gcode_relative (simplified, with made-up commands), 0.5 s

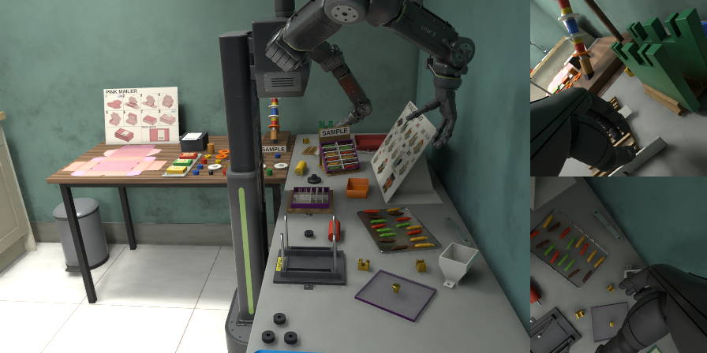R 421 -358 377, -70 -12 -71, 70 12 -71, 81, tips 13 -10 103, 18 89 104, 3 90 105, -11 90 102, -24 88 86. L 241 595 57, -12 3 -99, 96 -24 -12, 14, tips 13 -25 105, 20 -52 105, 5 -52 106, -8 -34 55, -18 -33 50. Base. Camera 178 -1492 716, -13 92 -37, 99 12 -6

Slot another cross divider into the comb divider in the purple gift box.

T2 G91 G1 X2.7 Y3.3 Z1.4 A-0.3 B-1.0 C0.0 S12.2
T2 M100 (thumb) -0.4 -1.6 0.9
T2 M100 (index) 0.0 0.1 -0.5
T2 M100 (middle) 0.0 -0.8 0.8
T2 M100 (ring) 0.0 0.1 0.7
T2 M100 (little) -0.5 1.1 0.6
